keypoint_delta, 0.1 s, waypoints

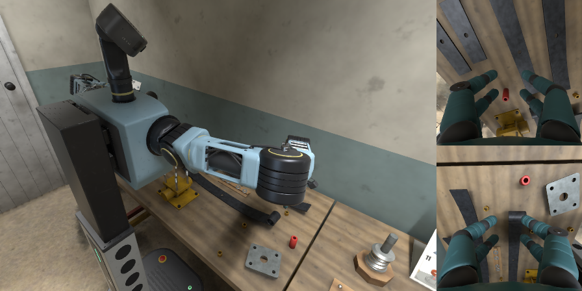R 252 582 587, 0 100 0, -66 0 -75, 38, tips 19 -27 131, 19 27 131, -19 27 131, -19 -27 131. L -324 604 1036, 1 100 -1, 90 -1 43, 38, tips 19 27 131, 19 -26 131, -19 -26 131, -19 27 131. Base. Camera 740, 1 52 85, 100 -2 0

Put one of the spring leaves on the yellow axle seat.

R500500500498500496504500503t500500500i500500500m500500500r500500500 L420553514488500508507499495t500500500i500500500m500500500r500500500 B500500500
